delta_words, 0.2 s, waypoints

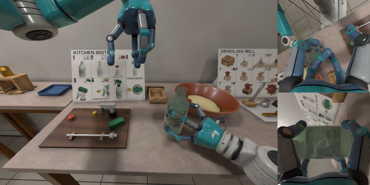R 133 242 241, -66 3 75, -52 70 -49, 92, tips 0 -54 123, 54 0 123, 0 52 123, -52 0 123. L 2 47 220, 6 87 -48, -97 -5 -22, 38, tips 0 63 123, 20 0 123, 0 11 104, -20 0 123. Base. Head 26 31. Camera 330, 0 52 86, 100 0 0

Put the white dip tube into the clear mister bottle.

R right 12 down 14 near 6 ccw 2 close 15t500538491i444500481m500446480r554500480 L left 19 down 57 near 4 tipaway 8 cw 6 tipleft 10 close 1t500500500i500500500m500500500r500500500 B500500500 E499500
